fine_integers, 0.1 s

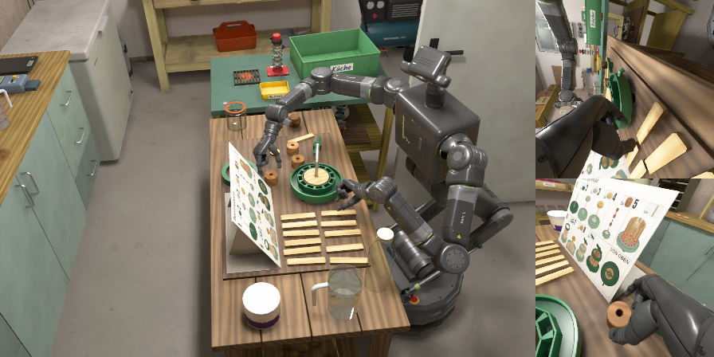R 599 -198 77, -11 42 -90, 97 25 0, 44, tips 15 6 124, 15 86 125, 6 44 74, -10 40 65, -21 39 59. L 426 68 70, 64 -20 -74, 30 95 0, 16, tips 15 -25 125, 15 -69 125, 6 -44 74, -10 -41 66, -22 -39 60. Base. Camera 1033 1177 1286, -22 -72 -66, -95 32 -4
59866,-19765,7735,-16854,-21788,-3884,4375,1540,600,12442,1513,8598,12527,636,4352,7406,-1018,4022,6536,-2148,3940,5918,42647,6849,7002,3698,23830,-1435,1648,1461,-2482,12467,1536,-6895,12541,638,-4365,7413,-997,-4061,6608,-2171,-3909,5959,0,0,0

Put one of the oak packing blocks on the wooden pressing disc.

59855,-19715,6802,-16862,-21782,-3877,4138,1541,814,12429,1499,8597,12514,636,4352,7506,-1019,4021,6667,-2061,3940,5931,42636,6844,7008,3703,23835,-1424,1605,1471,-2472,12469,1463,-6889,12601,633,-4360,7417,-998,-4061,6616,-2150,-3911,5966,-8,12,1
